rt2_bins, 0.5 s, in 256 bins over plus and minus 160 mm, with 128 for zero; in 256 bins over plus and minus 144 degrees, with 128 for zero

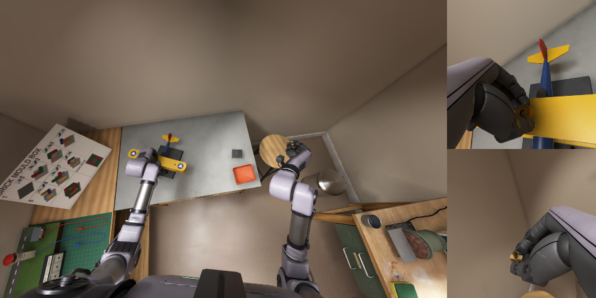R 483 -262 411, 83 8 -56, 22 -95 20, 1, tips 15 37 124, 21 52 125, 5 53 125, -11 45 120, -28 49 110. L 442 416 161, -1 1 -100, -93 -36 0, 17, tips 16 -31 124, 22 -62 125, 5 -64 125, -12 -42 57, -28 -39 51. Base. Camera 216 5 984, 36 3 -93, 8 -100 0

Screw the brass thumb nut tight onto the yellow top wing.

0 128 128 128 128 128 128 255 128 128 128 128 128 128 128 128 128 128 128 128 128 128 128 126 128 127 128 128 75 249 128 128 128 128 128 128 128 128 128 128 127 127 128 128 128 128 128 128
